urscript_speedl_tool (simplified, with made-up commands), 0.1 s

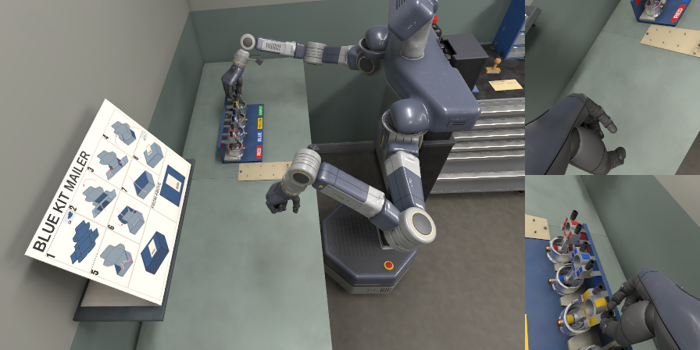R -207 916 1233, -3 100 -3, -72 -5 -69, 5, tips 16 33 125, 16 62 125, 6 44 74, -10 41 66, -22 40 59. L 3 833 557, 24 96 -11, 87 -26 -43, 12, tips 15 -27 124, 15 -65 125, 7 -43 74, -10 -40 66, -22 -39 60. Base. Camera 1074, -7 77 64, 100 9 0

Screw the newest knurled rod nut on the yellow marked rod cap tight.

right: speedl(in_tool([0.000, 0.000, 0.000, 0.00, 0.00, 0.00]), a=5)
right: rq_move(234)
right: set_thumb([-0.043, 0.007, -0.001])
right: set_index([0.047, -0.005, -0.001])
right: set_middle([0.000, 0.000, 0.000])
right: set_ring([0.000, 0.000, 0.000])
right: set_little([0.000, 0.000, 0.000])
left: speedl(in_tool([0.000, 0.000, 0.000, 0.00, 0.00, 0.00]), a=5)
left: rq_move(224)
left: set_thumb([0.000, 0.000, 0.000])
left: set_index([0.000, 0.000, 0.000])
left: set_middle([0.000, 0.000, 0.000])
left: set_ring([0.000, 0.000, 0.000])
left: set_little([0.000, 0.000, 0.000])
set_base([0.000, 0.000, 0.00])
